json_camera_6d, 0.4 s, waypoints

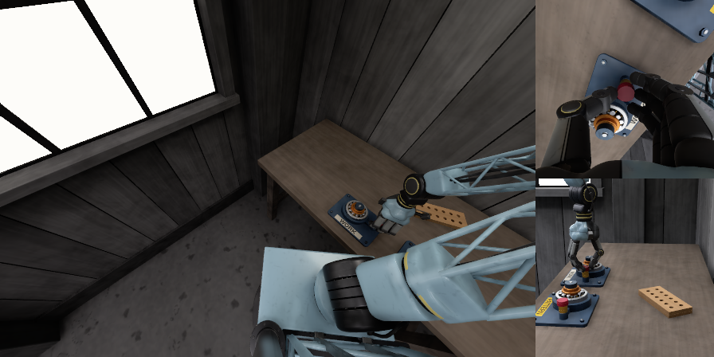R 493 190 783, 0 60 80, -46 71 -53, 27, tips 0 -24 175, 30 16 176, 0 26 178, -30 16 176. Base. Camera 1690, 0 -58 -81
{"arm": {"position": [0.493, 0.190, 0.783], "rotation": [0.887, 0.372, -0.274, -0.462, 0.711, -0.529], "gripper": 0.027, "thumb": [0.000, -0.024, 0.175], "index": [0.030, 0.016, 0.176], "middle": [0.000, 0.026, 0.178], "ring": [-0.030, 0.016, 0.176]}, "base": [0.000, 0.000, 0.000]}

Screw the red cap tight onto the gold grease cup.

{"arm": {"position": [0.493, 0.191, 0.782], "rotation": [0.286, 0.778, -0.560, -0.958, 0.234, -0.164], "gripper": 0.012, "thumb": [0.000, -0.015, 0.172], "index": [0.030, 0.017, 0.176], "middle": [0.000, 0.012, 0.174], "ring": [-0.030, 0.016, 0.176]}, "base": [0.000, 0.000, 0.000]}
